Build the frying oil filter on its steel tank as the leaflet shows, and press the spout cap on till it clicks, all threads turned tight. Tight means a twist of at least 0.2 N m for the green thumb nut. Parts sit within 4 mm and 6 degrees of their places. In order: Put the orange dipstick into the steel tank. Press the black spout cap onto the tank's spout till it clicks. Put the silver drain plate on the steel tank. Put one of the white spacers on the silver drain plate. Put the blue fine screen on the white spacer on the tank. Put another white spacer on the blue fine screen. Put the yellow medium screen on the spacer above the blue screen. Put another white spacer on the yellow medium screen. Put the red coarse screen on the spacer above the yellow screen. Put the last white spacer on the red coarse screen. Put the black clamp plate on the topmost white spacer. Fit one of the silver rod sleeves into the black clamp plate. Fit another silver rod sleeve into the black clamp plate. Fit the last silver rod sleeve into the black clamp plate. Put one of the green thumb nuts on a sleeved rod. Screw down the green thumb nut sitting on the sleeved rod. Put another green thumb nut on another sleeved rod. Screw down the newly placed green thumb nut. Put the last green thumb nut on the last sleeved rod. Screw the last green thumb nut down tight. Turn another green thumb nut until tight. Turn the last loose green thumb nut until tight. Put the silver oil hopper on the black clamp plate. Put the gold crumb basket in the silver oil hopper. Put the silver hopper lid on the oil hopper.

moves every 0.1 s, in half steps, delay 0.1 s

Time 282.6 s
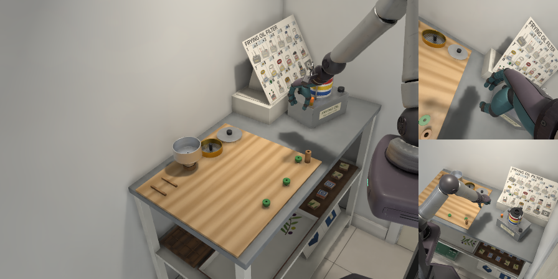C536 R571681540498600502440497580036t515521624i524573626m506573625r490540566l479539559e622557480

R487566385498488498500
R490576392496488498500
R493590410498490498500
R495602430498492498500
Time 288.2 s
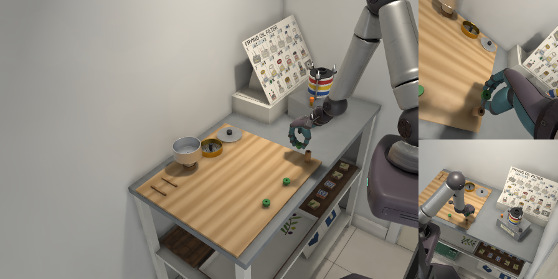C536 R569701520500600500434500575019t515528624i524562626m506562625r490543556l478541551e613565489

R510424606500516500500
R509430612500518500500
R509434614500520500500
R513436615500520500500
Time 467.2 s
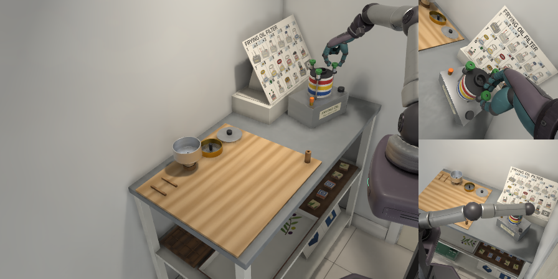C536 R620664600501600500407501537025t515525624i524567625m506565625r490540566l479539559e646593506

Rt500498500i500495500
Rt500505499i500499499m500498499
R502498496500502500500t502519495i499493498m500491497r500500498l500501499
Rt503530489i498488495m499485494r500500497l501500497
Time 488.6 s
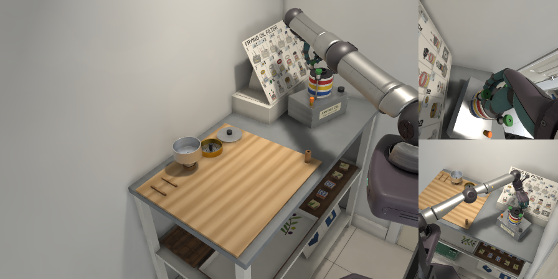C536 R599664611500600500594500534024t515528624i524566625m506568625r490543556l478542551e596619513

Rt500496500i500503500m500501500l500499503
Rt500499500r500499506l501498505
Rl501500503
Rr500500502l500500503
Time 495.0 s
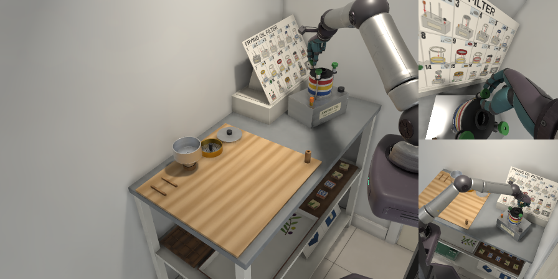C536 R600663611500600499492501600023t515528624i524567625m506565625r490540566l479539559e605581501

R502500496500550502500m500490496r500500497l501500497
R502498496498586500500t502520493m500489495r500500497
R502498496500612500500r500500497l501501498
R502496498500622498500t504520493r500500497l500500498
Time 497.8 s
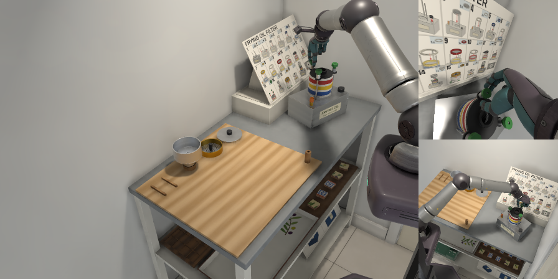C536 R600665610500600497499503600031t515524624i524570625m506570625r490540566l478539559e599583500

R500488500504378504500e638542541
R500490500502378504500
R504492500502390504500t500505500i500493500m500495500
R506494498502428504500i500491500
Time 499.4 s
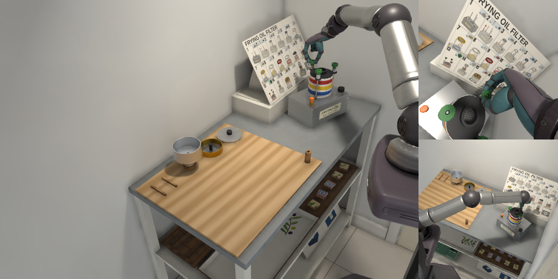C536 R599663611500600499431500573016t514531624i523560625m507564625r490540559l479540554e626591508

R506496500500542498500t505526490i498488496m499485494r500501498l500501498
R506496500500530498500t507525490i498489496
Rt507523491i498491496m500486493r499501498l500501499
R506496500502506500500t507521492m500487494
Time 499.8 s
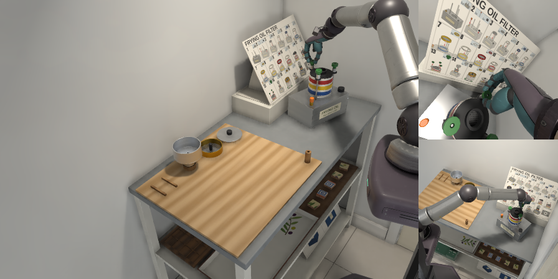C536 R599663611500600499449501586016t512531623i524559625m506565625r490541557l478541552e621585505

Rr500501499
Rt508524491m499486494
R506496498t508530487i497488495m498483492r500501500
R506496498500520500500t509531487i497487495
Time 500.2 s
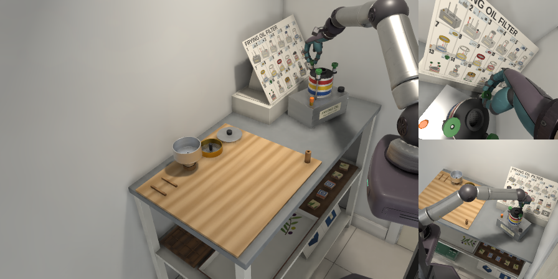C536 R599663611499600499449500586016t513531623i524559624m507565625r490542556l478542551e621584505

R506496498500544500500
R506496500500546498500i497486495m499482492
R506496498500532498500
R508496497
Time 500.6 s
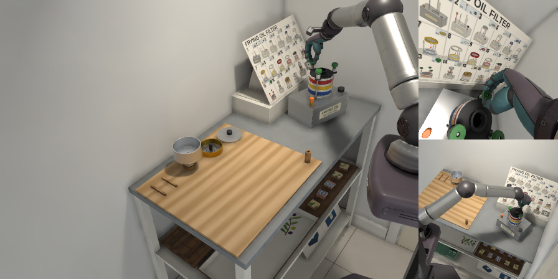C536 R599663611499600499469501595015t513531623i524560625m506565625r490543556l478542551e614581503

Rt509528488i498487495m500484493
hold
R508496497t508527489i497488495
R506496498500508500500t507526490i497488495
R506498498500530498500
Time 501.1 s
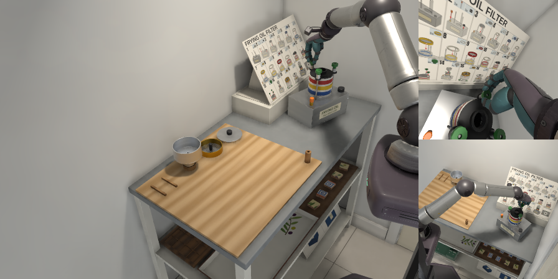C536 R599663611499600499470501596016t515531623i524560625m507565625r490543556l478542551e614581503

R508496497500546498500
R508496497502540498500
hold
R508496495t508525490
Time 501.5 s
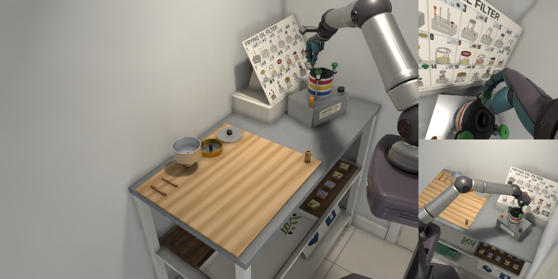C536 R599663611499600499489501599016t514531623i524560625m507565625r490543556l478542551e606581501

R508496495500504500500
Rt509525490
Rt509526489m498484493
R508498495500520498500
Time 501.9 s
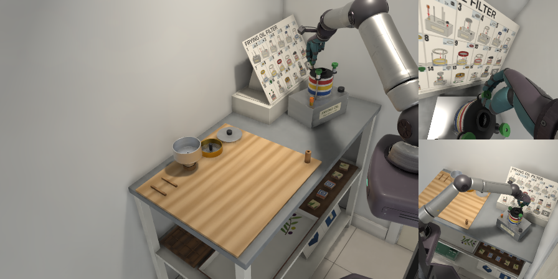C536 R599663611499600500492500600016t515531623i524560625m507565625r490543556l478542551e605580501

R508498495500544498500
R508496495500546498500t507527489i497486495
R508496495500532498500t506527488i497485494m499483492
R508496495
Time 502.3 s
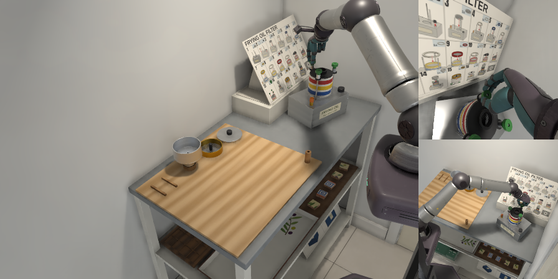C536 R599663611499600500509500600015t517532623i524560625m506565625r490543556l478542551e598582499

hold
hold
hold
Rt504518494i497491497m500489496
R508498495t501504499i499498499m500497499
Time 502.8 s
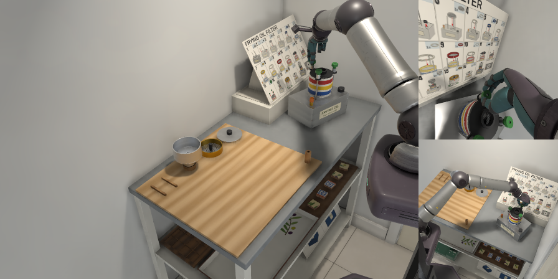C536 R599663611500600500515500599015t517532623i524560625m506565625r490543556l478542551e595583499

Rt500499500i500501500m500501500
Rt500497500i501503500m499503500
Rt500495500i500506500m500505500r500500501l500500501
R504500496t499494500i499507500m500505500r500499502l501498503
Ri499506500m501502500r500498506l500499503
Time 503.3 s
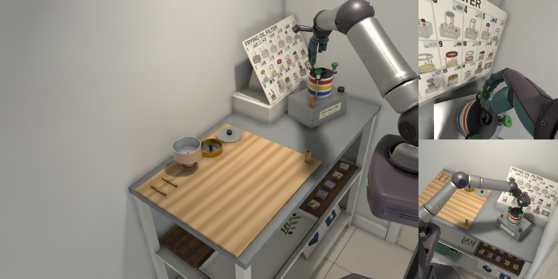C536 R600663611500600500516500599023t517528624i525565625m505568625r490543556l478542551e595583499

Rt499498501i499503501r500499504l501498505
Ri499500500m500499500l500499503
Rm500499500r500500502l500500503
Rt499505500i500494500m500495500r500499505l500500503
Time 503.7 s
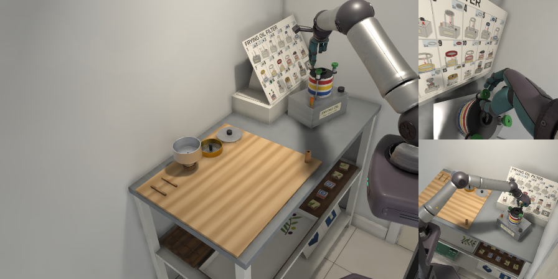C536 R600664611500600500516500599031t516524624i524570625m506570625r490541561l478539557e595583499

R500496496i500490500m500495500
R498496496t500505500i500495500m500495500
R498496496500502502500t500504500i500500499
Rt500504500i500501499m500500499
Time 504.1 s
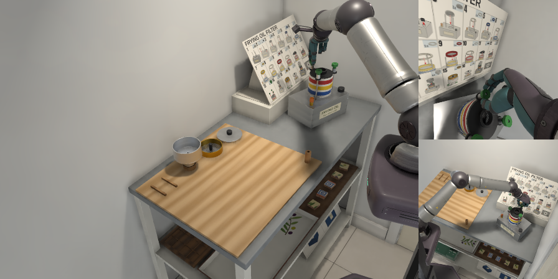C536 R600663611500600500516500599022t515528624i524565626m506566626r490540566l478539559e595583499

R500496496500502500500t501507498i499494499m500495498r500500499
Rt503523491i498484496m499486494r500500497l501500498
Rt505537482i497477492m499478490
R502498496500510500500t506540479i496477491m499477489r500500497l501500497
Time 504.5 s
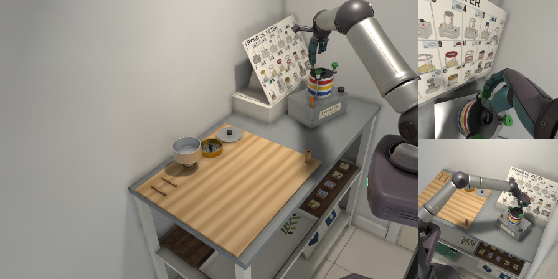C536 R599663611500600499517501599018t515531624i524564625m506565625r490540565l478539559e595583499

R502496496500524500500i496478491r500500497
R502496496500538500500t505537481i497479492m500479490r500500497l501500498
R502496496500544500500t505534483i498480492m501481491r500500497l500500498
R502496496500546500500t505531486i496483493m501482492r500500497l500500498
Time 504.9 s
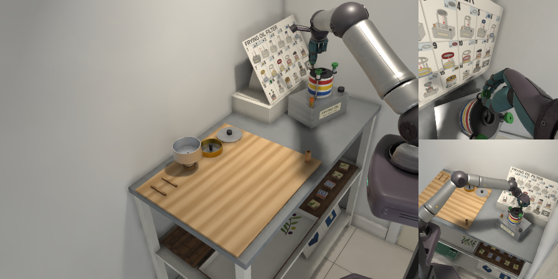C536 R599663611500600499531501595015t513533624i525562625m505564625r490540561l479540555e588587499

R502496496500548500500t506526489i496486495m501485494l500500498
R502496496500540498500t507523492i496487496m501487495r500501498l500501498
Rt509520493i497488496m501488495r500501498l500501498
Rt509518494i496490496m500488495
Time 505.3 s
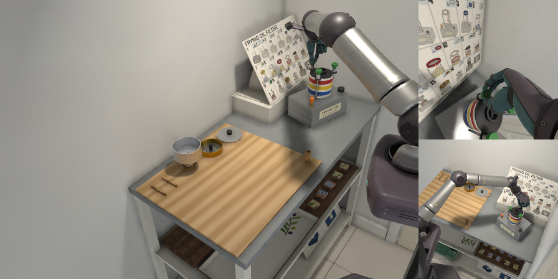C536 R599663611500600500552500585015t510533623i525562625m506565626r490540558l479540553e584592499

Rt510516495i497491497m500489496r499501499l500501499
Rt511515495m500488495l500501499
Rt511517494i497490497m500487495r500501499
R504496496500506500500t510520493i496488496m500486494r500502499
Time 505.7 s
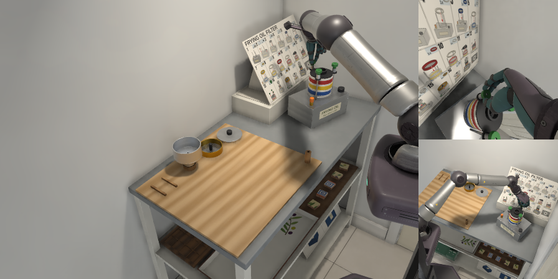C536 R599663611500600500556500583016t511532624i525562625m506565626r490541557l478541551e583593499

R504498496500526500500t510521492i496487495
R504498496500546500500t510522492m499485494
R504498494500542500500t510523492i496486495
Rt511524491
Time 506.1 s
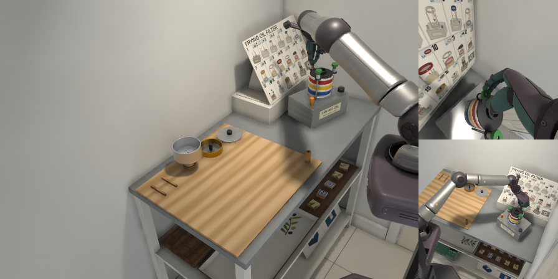C536 R599663611500600500565500576016t512532624i525562625m506565626r490543556l478542551e582596500

hold
hold
R504496494
R504496494498502500500
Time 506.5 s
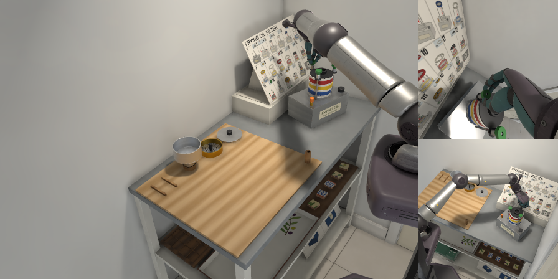C536 R599663611500600500573500569016t513532624i524563626m506565626r490543556l478542551e581599501

Rt511523491
hold
hold
R504496494500526500500
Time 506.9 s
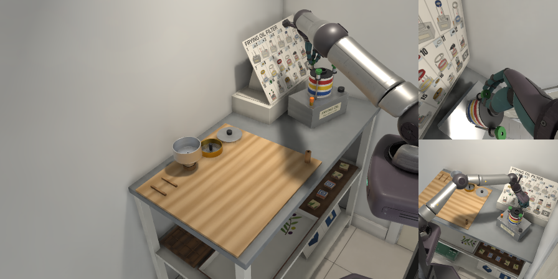C536 R599663611500600500573500568016t514532624i524563626m506564626r490543556l478542551e582599502

R504496494500548500500
R504498496500544500500
Rt509522492m500487494
R504496494498510502500
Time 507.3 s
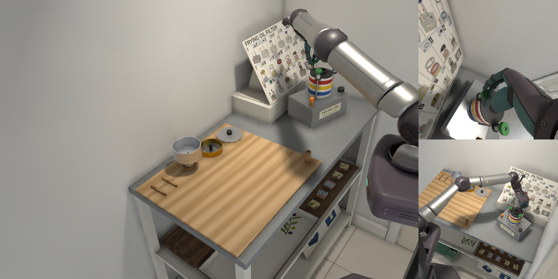C536 R599663611500600500584500554016t515532624i524563626m506564626r490543556l478542551e584605505

hold
hold
hold
R502498494t505511497i498493498m500494498
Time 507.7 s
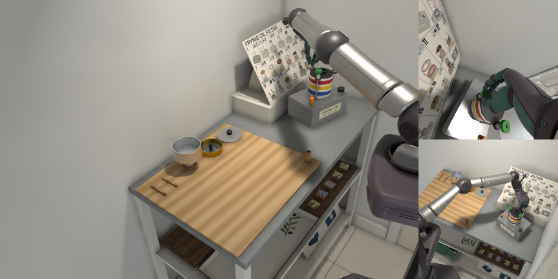C536 R599663611500600500586501550016t515532624i524563626m506564626r490543556l478542551e585607506

Rt499500500i500499500m500499500
Rt500498500i500502500m500502500
R504500494500500500500t501496500i500504500m500504500
Rt501493499i499507499m500506499r500499502l500499501
Rt501494500r500497503l501497503
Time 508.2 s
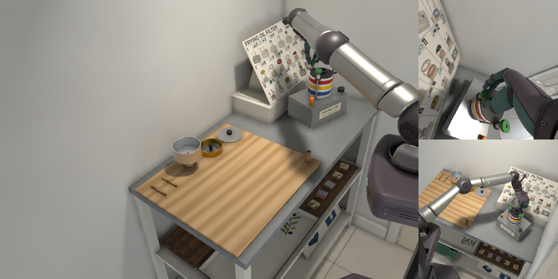C536 R599663611500600499587501550022t514529624i525566626m506567626r490543556l478542551e585607506

Rm500501500r500499505l501498505
Rt500499500i499500500r500499503l500499503
Rr500500502l500500502
Rr500500502l500501503
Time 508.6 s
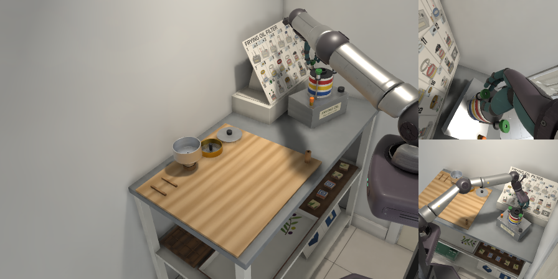C536 R600664611500600499587501550032t515523624i524571625m506570626r490541561l478539555e585607506

R500496498500482500500i500499500r500500502
R500496498500452500500t500500501m501500500r500500502l500500503
R502496496500422500500r500500502
R502498494502400502500r500500502
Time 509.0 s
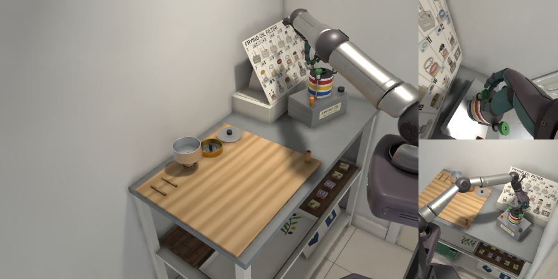C536 R599663611500600499577501563031t515523624i523570625m506570626r490541563l478539559e583600502

R502500496502384502500r500500502l501500501
R502500496502378502500
R502498496502376500500r500499501
R500496498504376500500
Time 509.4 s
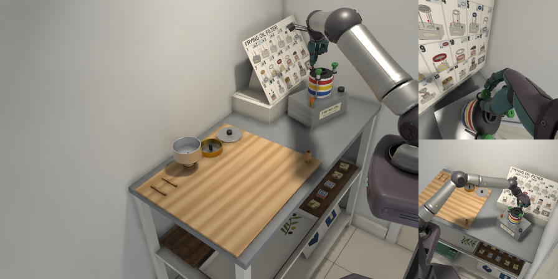C536 R600664611499600498530502595031t515523625i523570625m507570626r490541565l479539560e591587500

R498492498504374502500
R498490500504374504500
R500490500502376504500
R504490500502388506500t500506500i500494501m500494500
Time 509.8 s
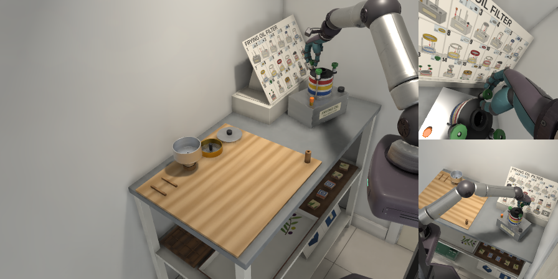C536 R599664611502600498450502586031t515523625i523570625m507570626r490540566l479539560e622587506

R506492498502424506500i500491501
R508494497t500506500i500494500m500494500
R504494496500488502500t500503499m500499499
Rt500513496i499495498m499495497r500500499l500500499
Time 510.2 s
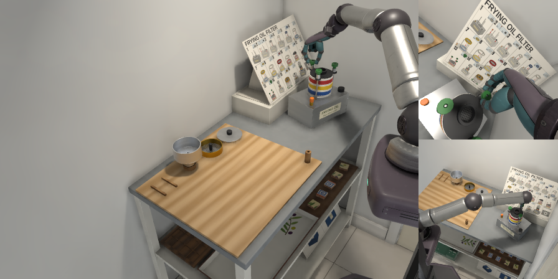C536 R599663611500600500419500559021t516527625i524562626m507564626r490540566l479539560e628596511

Rt501524491i498489496m499489495r500500497l500500497
R502496498t503534485i498484493m499483492
R502496498500502500500t503535484i498482493m499482492r500500497l501500497
R502494500500506500500t502535484r500500497
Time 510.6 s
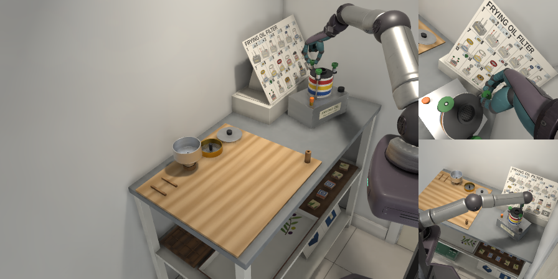C536 R599664611500600499419500558016t517531624i523561625m506564625r490540563l479539557e628597511

R502494500500518500500t502535483m499482491r500500497l501501498
R502494500502532500500t502533485i496486494m500483492r500500497l500500498e485458483
R502494500502542500500t502530487i496489495m500484493r500500497l500500498
R504494500502548500500t502527489i497491496m501486494r500501497l500500498
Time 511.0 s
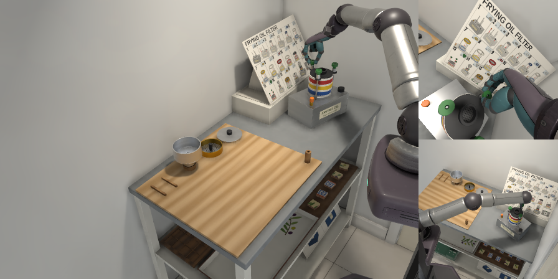C536 R599664610500600499424501565014t515531624i525558624m505563625r490540560l479540555e627594510

R504496502502548500500t504525491i498492497m500488495l500501498
R506494502502546500500t505523492i499493497m500488495l500501498
R506494502502532500500t506521493i499494498r499501499
Rt508520493i499495498l500501499
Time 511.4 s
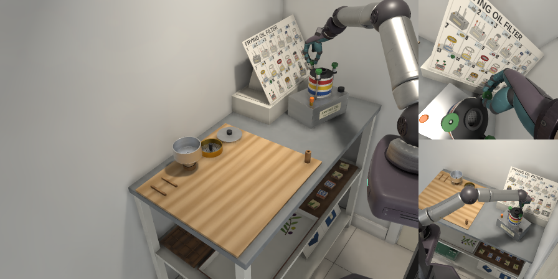C536 R599664610499600499443500582015t511531624i524558624m507565625r490541557l479541552e623586506

Ri498496499r500502499
Rt510521493i498495499
Rt510524492i498494498m499486494
Rt510524491i498493497
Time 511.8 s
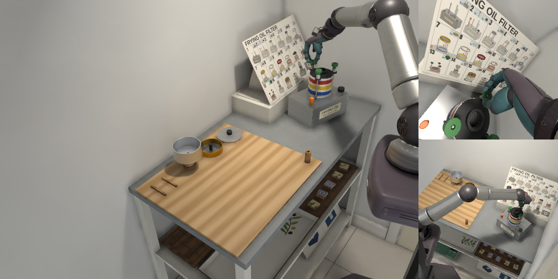C536 R599664611499600500449500586016t511530624i523558625m507565625r490542556l478542551e621584505

R506496500500518498500
R506496500500542498500t510523492m498486494
R506496500500548498500
R508494499500534500500t511525491m498485494
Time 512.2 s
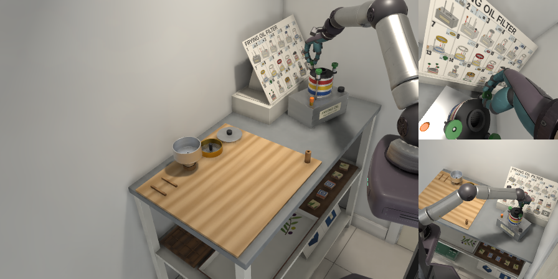C536 R599664611499600499457501590016t512530624i523558624m507565625r490543556l478542551e618583504

hold
Rt511526490i499492497m499484493
R508496497502504498500
hold
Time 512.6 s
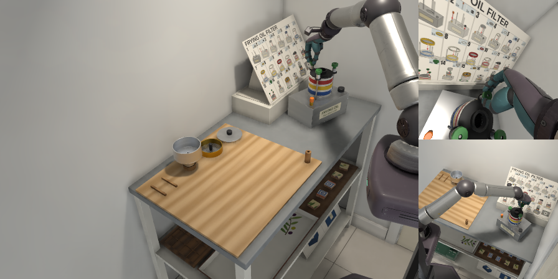C536 R599664611499600499470501595015t514531624i524558624m507565625r490543556l478542551e614581503

Rm498484493
hold
Rt507518494i498494498m498489495
R508496499t502505499i499498500m500496499
Rt500499500i500501500m501501500
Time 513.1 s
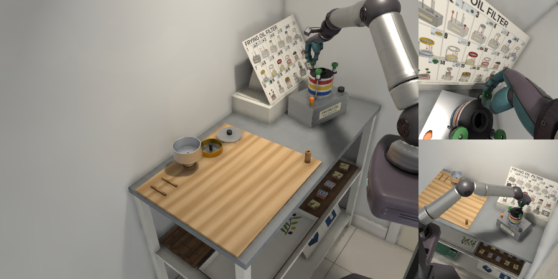C536 R598664611500600500470500595016t514531624i524559624m507565625r490543556l478542551e614581502

R508498499t500497500i500503500m501503500
Rt501495500i500506500m500505500
Rt501494500i500509500m499506500r500498503l500499504
Rt501496500i499509500m499502500r500498506l500499503
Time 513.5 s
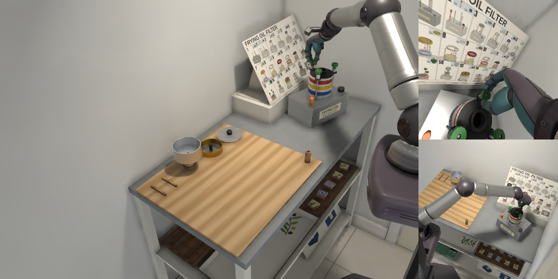C536 R600663611500600500471500596028t514525624i524566625m507571626r490542557l478541552e614581503

Rm499499500r500498505l501498506
Ri500501500
Rr500500502l500500503
Rt500501500i500500501m500498499r500500504l500500503
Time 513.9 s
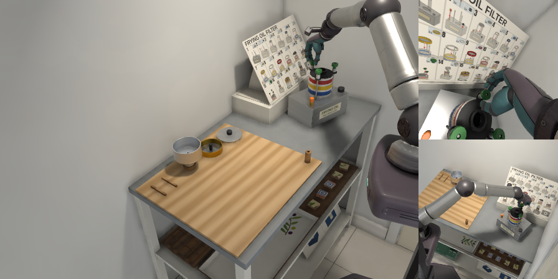C536 R599664611500600500471500596032t515523624i524571625m507570626r490540562l479539558e614581503

Rt500510500i500490500m500494499l500500502
R502496496m500495500
Rt500504500i500494499m500496500
R502496496500502500500t501507498i499497499m500496499
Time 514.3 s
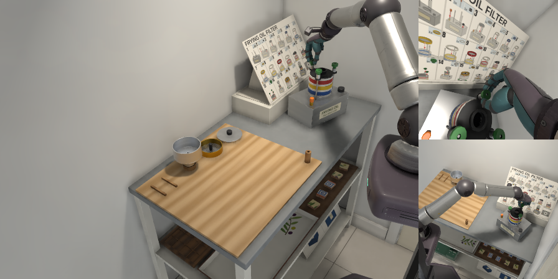C536 R599663611500600500471500596020t515529625i524564625m507566626r490540566l479539560e613581502

Rt503524491i498489496m499488495r500501498l500500498
Rt505538481i497481492m499481490r500500497l501500497
R500496496500502500500t506540478i497479491m499479489
Rt506540479i496479492m499478490r500500497l501501497
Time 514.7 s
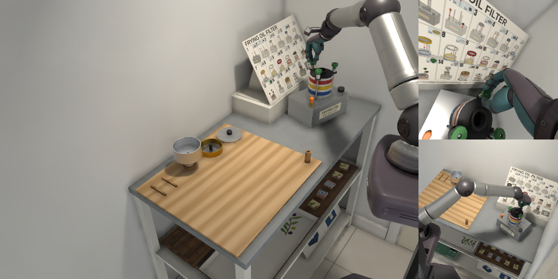C536 R599664611500600499472501596016t515532623i524562625m507565625r491540563l479539557e613581502

R500496496500512500500r500500497
R500496496500526500500t505538480i496480492l500500498
R502496498500538500500t506536482i498482493m497480490r499500497l500500498
R504496498500544500500t506532485i498484494m497482492l500500498
